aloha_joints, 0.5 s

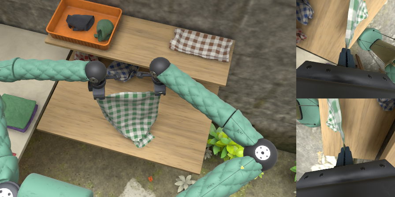R joints 110 45 -98 111 105 -91 -45, 711 -161 340, 1 0 -100, 94 35 1, 2. L joints 98 40 -80 120 102 -100 12, 620 81 340, 0 0 -100, -94 -35 0, 3. Torso joints 649. Base. Camera -19 -317 1705, 45 12 -89, 28 -96 1
[1.703, 0.698, -1.398, 2.101, 1.786, -1.741, 0.212, 0.02, 1.927, 0.784, -1.710, 1.936, 1.832, -1.582, -0.787, 0.02, 0.649, 0.000, 0.000, 0.000]

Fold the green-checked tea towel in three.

[1.827, 0.654, -1.418, 1.911, 1.862, -1.788, -0.096, 0.01, 2.017, 0.767, -1.686, 1.855, 1.925, -1.662, -0.648, 0.01, 0.648, 0.000, 0.000, 0.000]
